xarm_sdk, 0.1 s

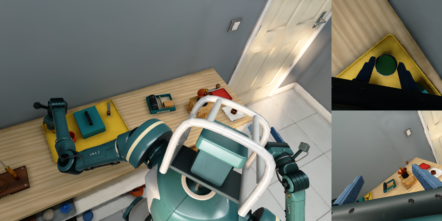R 399 -46 437, 55 84 -7, 77 -53 -36, 110. L -62 759 68, -14 33 -93, 93 37 -1, 51. Base. Camera -256 -33 1129, 51 34 -79, 67 -73 12
right.set_servo_cartesian([398.7, -45.6, 437.1, -101.1, -68.7, -22.8])
right.set_gripper_position(850)
left.set_servo_cartesian([-62.2, 759.3, 67.7, -179.5, -21.3, 111.5])
left.set_gripper_position(393)
base.move(0.0, 0.0, 0.0)

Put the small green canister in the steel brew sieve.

left.set_servo_cartesian([-62.5, 759.0, 67.8, -179.5, -21.3, 111.5])
left.set_gripper_position(501)
